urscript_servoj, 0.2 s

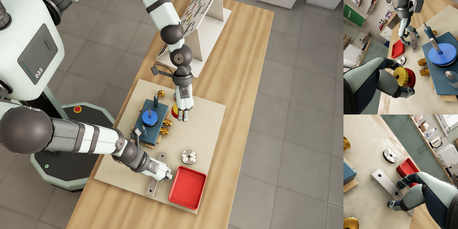R joints 126 11 21 106 21 15 -6, 556 -160 25, -2 1 -100, 100 1 -2, 46, tips 13 10 105, 20 69 106, 5 67 106, -9 33 55. L joints 123 18 35 90 7 -19 -63, 563 50 95, 0 -1 -100, -51 86 -1, 50, tips 13 -7 104, 20 -69 105, 5 -69 105, -9 -36 48. Torso joints 699. Base. Camera 624 -368 936, -9 42 -90, 95 31 5
servoj([2.1929, 0.1985, 0.3640, 1.8432, 0.3641, 0.2654, -0.1023]) # right
rq_move(110) # right
set_thumb([0.013, 0.010, 0.105]) # right
set_index([0.020, 0.069, 0.106]) # right
set_middle([0.005, 0.067, 0.106]) # right
set_ring([-0.009, 0.033, 0.055]) # right
servoj([2.1455, 0.3140, 0.6171, 1.5762, 0.1212, -0.3283, -1.1031]) # left
rq_move(98) # left
set_thumb([0.013, -0.007, 0.104]) # left
set_index([0.020, -0.069, 0.105]) # left
set_middle([0.005, -0.069, 0.105]) # left
set_ring([-0.009, -0.036, 0.048]) # left
set_torso([0.699])
set_base([0.000, 0.000, 0.0000])

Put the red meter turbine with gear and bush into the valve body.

servoj([2.1772, 0.1959, 0.3628, 1.8329, 0.3592, 0.2722, -0.1030]) # right
rq_move(120) # right
set_thumb([0.013, 0.011, 0.105]) # right
set_index([0.020, 0.068, 0.106]) # right
set_middle([0.005, 0.066, 0.105]) # right
servoj([2.3018, 0.3061, 0.6883, 1.8213, 0.2928, -0.1025, -0.7928]) # left
rq_move(144) # left
set_thumb([0.013, -0.027, 0.102]) # left
set_index([0.020, -0.060, 0.104]) # left
set_middle([0.005, -0.060, 0.103]) # left
set_ring([-0.009, -0.037, 0.047]) # left
set_base([0.000, 0.000, 0.0002])
